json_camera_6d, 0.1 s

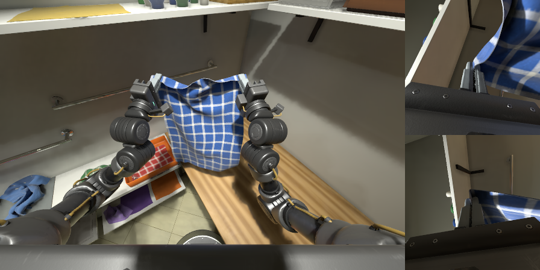R 132 -190 459, -20 -87 45, 0 46 89, 2. L -149 -192 460, 21 -87 45, 0 46 89, 2. Base. Head 0 49. Camera 807, 0 -66 -75
{"right": {"position": [0.132, -0.190, 0.459], "rotation": [0.980, -0.179, 0.091, 0.002, 0.460, 0.888], "gripper": 0.002}, "left": {"position": [-0.149, -0.192, 0.460], "rotation": [0.977, 0.189, -0.097, -0.002, 0.462, 0.887], "gripper": 0.002}, "base": [0.000, 0.000, 0.000], "head": [0.000, 0.852]}

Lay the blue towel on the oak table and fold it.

{"right": {"position": [0.132, -0.190, 0.459], "rotation": [0.980, -0.179, 0.090, 0.003, 0.460, 0.888], "gripper": 0.000}, "left": {"position": [-0.149, -0.192, 0.460], "rotation": [0.977, 0.189, -0.098, 0.000, 0.462, 0.887], "gripper": 0.000}, "base": [0.000, 0.000, -0.027], "head": [0.000, 0.852]}
